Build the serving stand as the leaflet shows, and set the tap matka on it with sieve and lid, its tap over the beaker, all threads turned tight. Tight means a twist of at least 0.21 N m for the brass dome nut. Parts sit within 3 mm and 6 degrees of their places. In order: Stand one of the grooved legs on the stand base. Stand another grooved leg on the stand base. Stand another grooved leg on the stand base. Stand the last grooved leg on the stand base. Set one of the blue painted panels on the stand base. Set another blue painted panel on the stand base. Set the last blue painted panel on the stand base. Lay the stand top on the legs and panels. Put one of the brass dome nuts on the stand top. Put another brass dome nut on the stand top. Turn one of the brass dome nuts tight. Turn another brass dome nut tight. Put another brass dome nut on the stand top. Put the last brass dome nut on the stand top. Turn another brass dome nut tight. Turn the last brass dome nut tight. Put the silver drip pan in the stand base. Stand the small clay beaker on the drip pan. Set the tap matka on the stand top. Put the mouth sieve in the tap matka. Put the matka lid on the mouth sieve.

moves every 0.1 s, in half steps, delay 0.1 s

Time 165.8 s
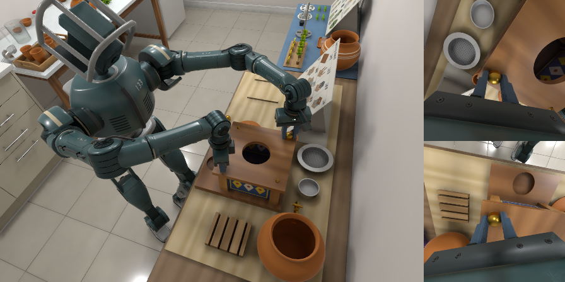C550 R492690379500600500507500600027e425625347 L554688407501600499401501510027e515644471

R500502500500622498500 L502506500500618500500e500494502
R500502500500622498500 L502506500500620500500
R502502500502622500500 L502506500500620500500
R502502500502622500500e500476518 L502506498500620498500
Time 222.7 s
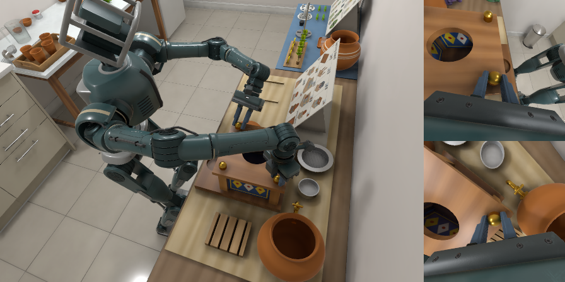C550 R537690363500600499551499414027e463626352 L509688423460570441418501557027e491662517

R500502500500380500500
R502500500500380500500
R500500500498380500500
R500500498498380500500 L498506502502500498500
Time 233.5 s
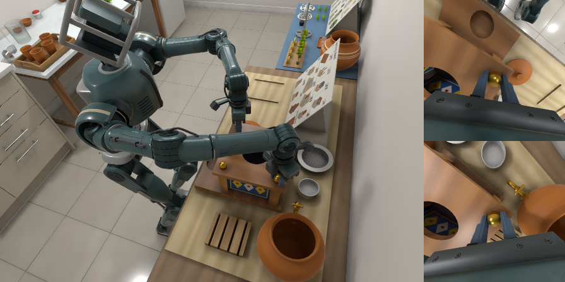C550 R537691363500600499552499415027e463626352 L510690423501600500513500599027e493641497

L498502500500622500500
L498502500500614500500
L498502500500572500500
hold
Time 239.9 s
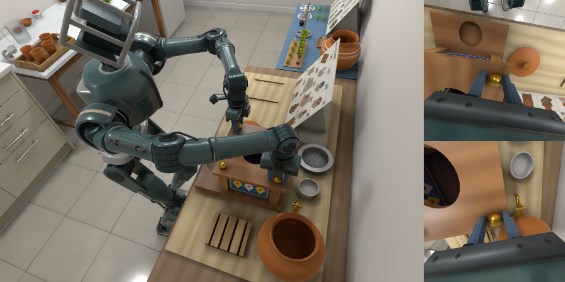C550 R537691363500600500597500478036e463629350 L509690423501600500532500595037e493640497

R500500498498380500500 L498506498500380502500
R498500500500380502500e498504498 L500504500498378500500
R500502500500378502500 L498506498498378500500
R502500500500380500500 L498506498498378500500
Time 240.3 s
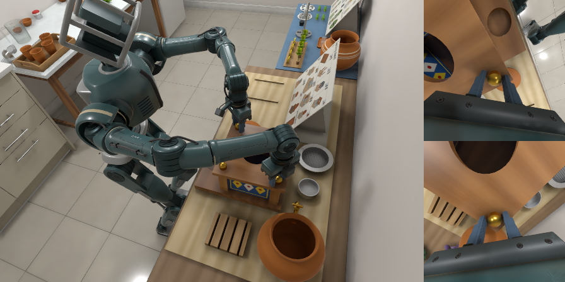C550 R537691363500600499579501562036e463631349 L510690424501600500445500584036e493639497

R500500498500380500500 L498506498498378502500
R500502498500380500500 L499506496498378500500
R500502498498380500500 L501506496498378500500
R500500500498380500500 L501506496498378500500
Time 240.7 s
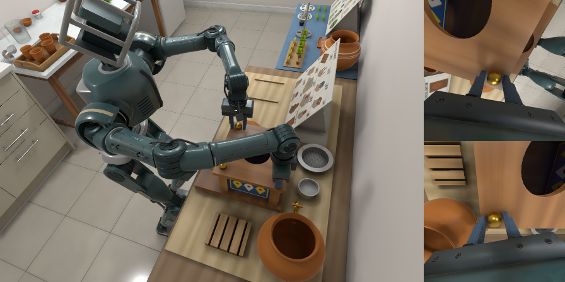C550 R537691363500600499501501600036e463633348 L509690424501600500400501510036e492638497

R500500500500380500500e500502498 L502506498498378500500
R502502500500380502500 L502506500500378500500
R502500500500380500500 L502506502500378500500
R500500500500380500500 L500506502500378500500
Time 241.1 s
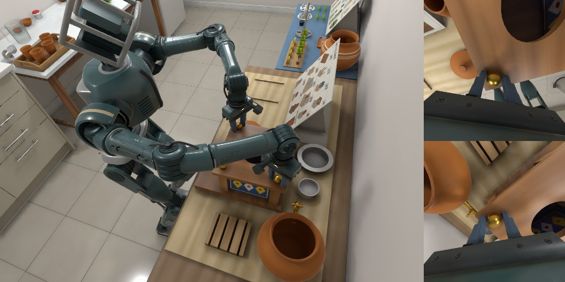C550 R537691363500600499422501563036e463634348 L510690423501600500430501428036e492636497

R500500498500380500500 L502506500500378502500
R500502500498378502500 L498506500500380502500
R500502500498380502500 L500506500500380500500
R500500500500380500500e504498501 L496506497498378500500
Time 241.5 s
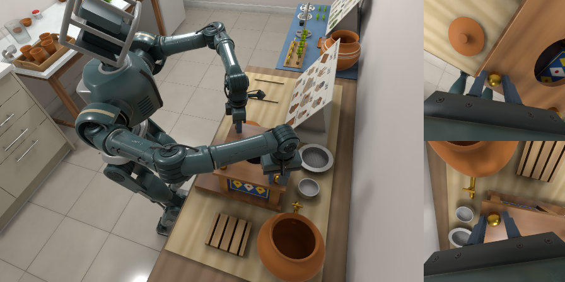C550 R537691363500600499402500479036e463636347 L510690424501600500513500401036e492634497

R500500498500380500500 L498506498498378500500
R502500500500396500464 L498506500498394502464
R500502500500478500500 L498506498498478502500
R500500498500568500500 L499506496498568500500
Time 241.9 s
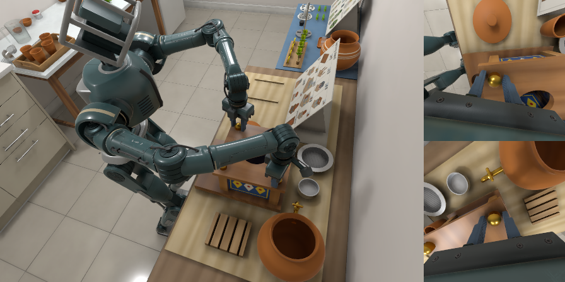C550 R537691363500600499451500413031e463636347 L510690424501600500583499444035e491631497

R502500500500612500500 L501506496500612500500
R500500500500622500500 L498506498500622500500
R500500500502622500500 L498506498498624500500
R500500498502620500500 L498506498498624500500
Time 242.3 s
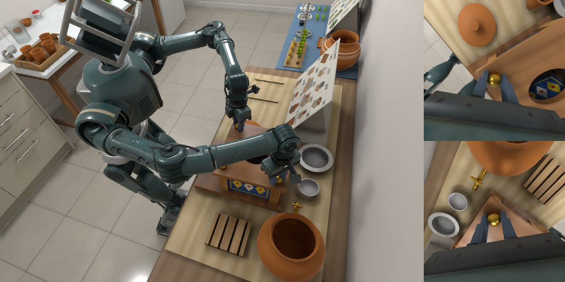C550 R537691363500600499408500461027e464636347 L510690423501600500532500405027e492634496

R500500498500622500500e497488504 L498506500500624500500
R498500498500622500500 L498506500498624500500
R498500500500622498500 L498506500498624500500
R498500500500622500500 L498506500500624500500
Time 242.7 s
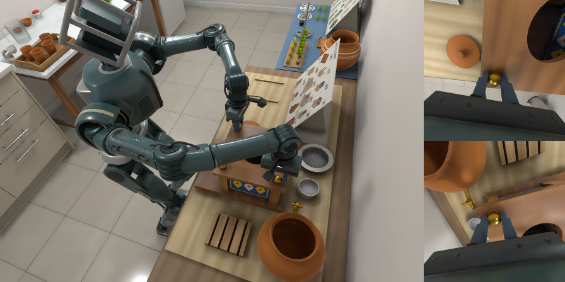C550 R537691363500600499412500547028e464634348 L510690423501600500446501416027e492636497

R498500500502622500500 L498506500500624500500
R500502502502622500500 L500506500500624500500
R500502502500624500500 L500506500500624500500e501508504
R500500502500624500500 L500506500500624498500
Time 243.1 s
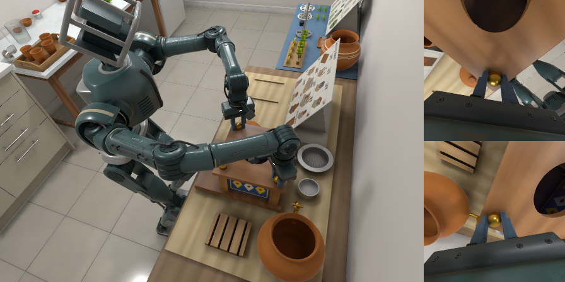C550 R537691363500600500482501598028e463633348 L510690423501600500401501489027e493639497

R500500500500622500500 L500506500500624498500
R500500500500622500500 L500506500500624498500
R500500500500622500500e498486508 L500506500500624500500
R500500500500622498500 L500506500500626500500
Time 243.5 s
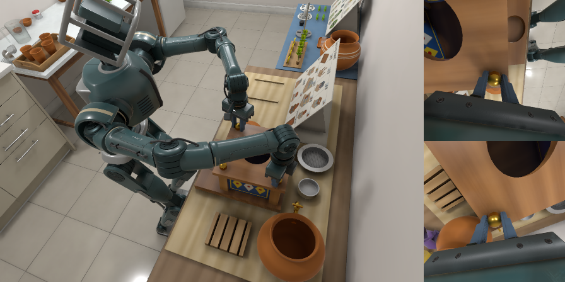C550 R537691363500600499566501575028e464632349 L509690423501600500429500571027e493640497

R500500500500622500500 L500506500498626500500
R500500498500622500500 L502506500498624498500
R501500496502624498500 L504506501500626498500
R499500496502624500500 L504506499498626498500
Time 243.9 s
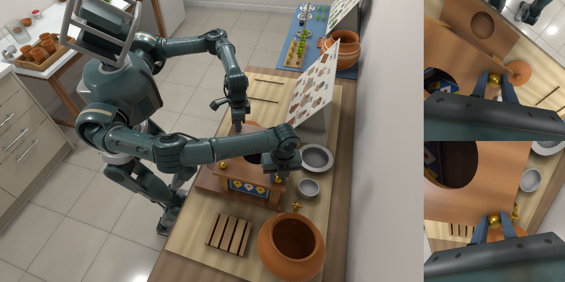C550 R537691363500600499600500496028e464629350 L509690424501600500511500599028e493641497

R496502497502622502500 L502506498498626498500
R498502498500614500500 L502508498500618500500
R498502500500572500500 L501508496500576500500
R498500502500528500500
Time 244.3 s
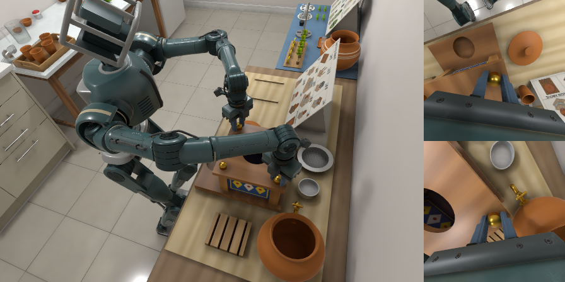C550 R537691363500600499561499420028e463628351 L509690424501600500583499555028e493643497

L501508496498510500500
hold
hold
R498500502502500502510 L501508496498504500513
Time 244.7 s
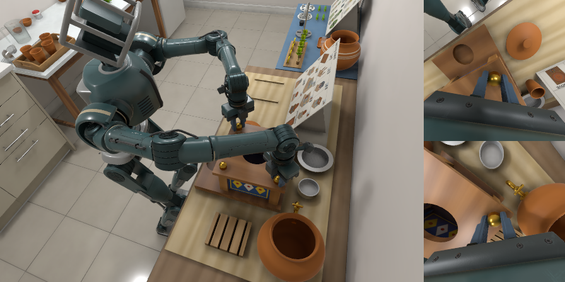C550 R537691363501600499550499414027e463627351 L510690424501600500589499545027e493643497

R498500502502500502509
hold
hold
R504504501500492500500
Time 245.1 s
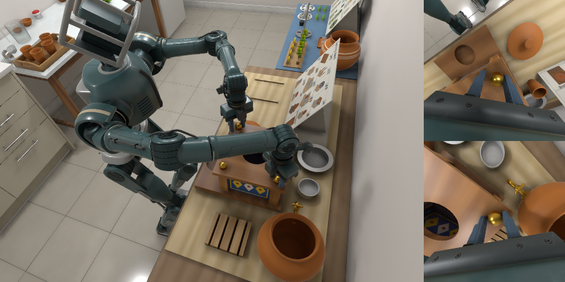C550 R537691363500600499550500414036e463627351 L508690423501600500590499544039e493643496

R504504499500450500500
R502502498498408500500e500500498
R502502498498388500500 L510508502
R502502500500384502500
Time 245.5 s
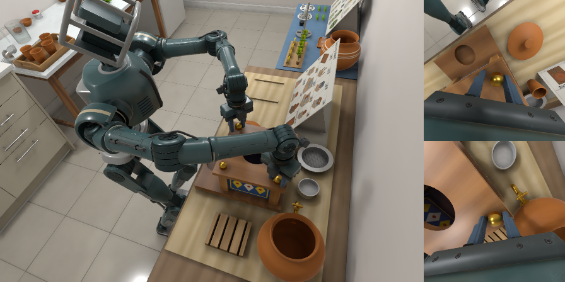C550 R537691363500600499577499436036e463628351 L508690423500600500590500544039e493643496

R502504500500382502500
R502502498500382500500
R502502498500384500500
R502502500498384502500
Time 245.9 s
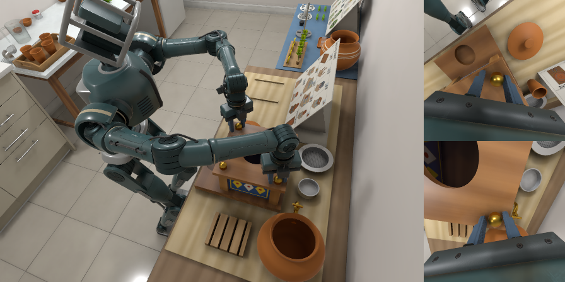C550 R537691363500600500596500528036e463630349 L508690423500600500590500544039e493643497

R502502500498382502500
R502502500500382500500
R502502498500382500500 L510508502500502498500
R502502498500382500500e500502498
